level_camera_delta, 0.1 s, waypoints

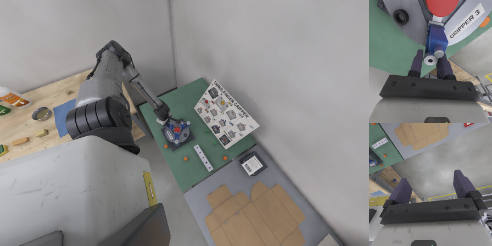R 288 221 -389, 0 100 0, 34 0 -94, 94. L -133 799 359, 0 100 0, -52 0 -86, 32. Base. Head 70 66. Camera 917, 0 91 41, 100 0 0

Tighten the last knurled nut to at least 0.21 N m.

R500500500 L500500500500447500500 B500500499
